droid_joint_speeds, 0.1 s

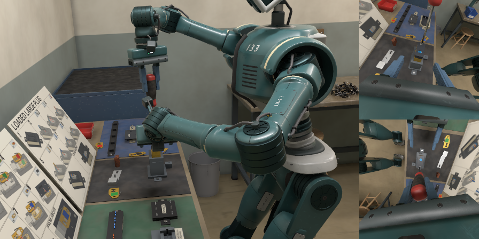R joints 112 22 -92 96 -67 94 -35, 411 -38 280, -3 2 -100, 94 35 -3, 29. L joints 65 55 -78 113 -67 44 -50, 410 57 134, 1 -82 -57, -100 -1 0, 76. Torso joints 425. Base. Camera 451 1126 554, -10 -94 -31, -99 12 -4

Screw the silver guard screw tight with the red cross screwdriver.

[-0.22, -0.08, 0.27, -0.10, -0.13, 0.29, -2.10, 1.00, 0.00, 0.01, 0.00, 0.00, 0.01, 0.00, -0.01, 0.31, 0.000, 0.000, 0.000, 0.00]
